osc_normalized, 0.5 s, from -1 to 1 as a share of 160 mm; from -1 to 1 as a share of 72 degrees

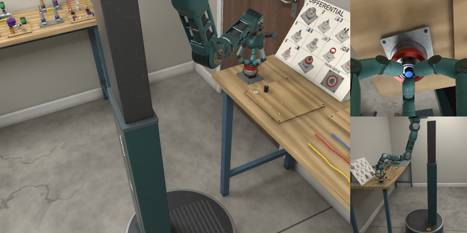R 456 224 61, 1 1 -100, -66 -75 -2, 18, tips 0 -17 135, 14 8 134, -15 9 135. Base. Camera -255 -895 830, 23 75 -63, 94 -35 -6

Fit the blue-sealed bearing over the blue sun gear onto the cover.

[0.002, 0.004, 0.053, -0.002, -0.001, -0.001, 0.88, 0.000, 0.024, -0.013, -0.033, -0.018, -0.020, 0.030, -0.018, -0.022, 0.000, 0.000, 0.000]
